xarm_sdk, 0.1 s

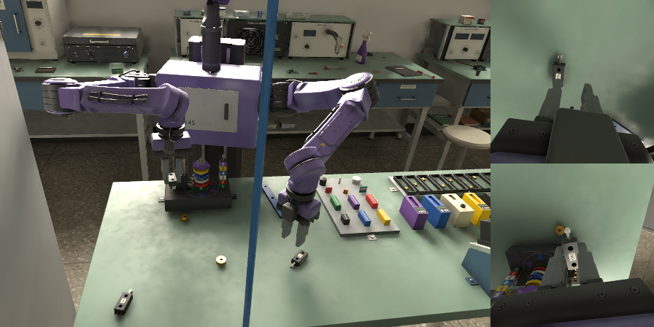R 432 -53 149, 5 -2 -100, 36 -93 3, 21. L 537 277 68, -1 0 -100, -64 -77 1, 33. Base. Camera 1267 162 698, -86 -2 -51, -6 100 5
right.set_servo_cartesian([431.9, -53.0, 149.1, 178.2, -2.1, 21.3])
right.set_gripper_position(192)
left.set_servo_cartesian([537.1, 277.2, 67.8, 179.3, 0.5, -39.5])
left.set_gripper_position(300)
base.move(0.0, 0.0, 0.0)

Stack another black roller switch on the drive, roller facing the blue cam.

right.set_servo_cartesian([403.6, -53.9, 164.0, 177.7, -2.2, 50.8])
right.set_gripper_position(4)
left.set_servo_cartesian([551.3, 299.1, 34.6, 179.9, -0.2, -37.7])
base.move(0.1, 0.0, 0.0)
